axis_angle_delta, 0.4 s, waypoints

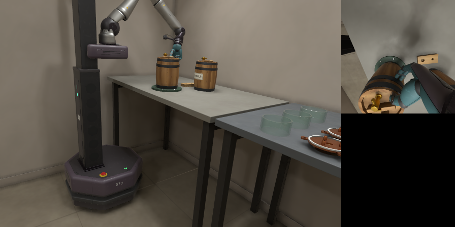R 403 -194 978, -70 -56 -45, 35 28 -89, 48, tips 15 14 125, 24 76 125, 6 77 124, -10 42 56, -22 42 51. Base. Camera -486 -1409 1073, 57 76 -29, 81 -58 6

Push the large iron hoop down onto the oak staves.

position: 0.7 0.5 0.3; rotation: -0.60 0.80 0.03 0.6; gripper: 9.6; thumb: 0.0 -2.7 -0.2; index: 0.0 2.6 0.1; middle: 0.0 2.9 0.1; ring: 0.0 -0.2 0.6; little: 0.0 -0.2 0.5
base: 0.0 -0.1 0.0
